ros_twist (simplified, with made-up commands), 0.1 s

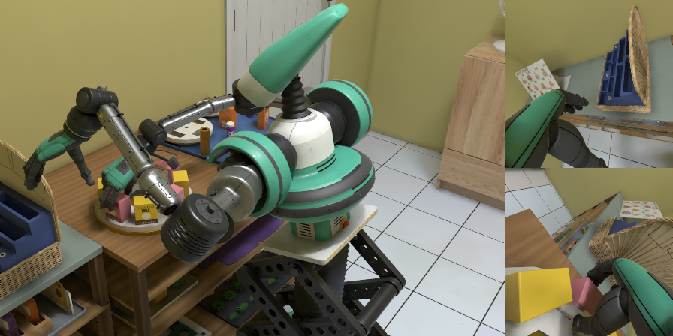R 499 246 845, 36 2 -93, -7 100 0, 50, tips 15 14 124, 24 79 125, 6 79 126, -10 41 62, -21 40 56. L 359 490 1087, -1 0 -100, -81 -59 1, 96, tips 15 12 123, 21 -106 124, 4 -106 125, -13 -107 122, -28 -104 102. Base. Camera -585 1079 1753, 51 -69 -52, -80 -60 2

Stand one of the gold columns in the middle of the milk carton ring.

right_twist: {linear: {x: 0.000, y: 0.000, z: 0.130}, angular: {x: 0.00, y: 0.00, z: 0.00}}
right_gripper: {position: 0.058}
right_thumb: {thumb_x: 0.000, thumb_y: 0.000, thumb_z: 0.000}
right_index: {index_x: 0.000, index_y: 0.000, index_z: 0.000}
right_middle: {middle_x: 0.000, middle_y: 0.000, middle_z: 0.000}
right_ring: {ring_x: 0.000, ring_y: 0.000, ring_z: 0.000}
right_little: {little_x: -0.006, little_y: 0.001, little_z: 0.009}
left_twist: {linear: {x: 0.000, y: 0.000, z: 0.000}, angular: {x: 0.00, y: 0.00, z: 0.00}}
left_gripper: {position: 0.096}
left_thumb: {thumb_x: 0.000, thumb_y: 0.000, thumb_z: 0.000}
left_index: {index_x: 0.000, index_y: 0.000, index_z: 0.000}
left_middle: {middle_x: 0.000, middle_y: 0.000, middle_z: 0.000}
left_ring: {ring_x: 0.000, ring_y: 0.000, ring_z: 0.000}
left_little: {little_x: 0.000, little_y: 0.000, little_z: 0.000}
cmd_vel: {linear: {x: 0.000, y: 0.000}, angular: {z: 0.00}}
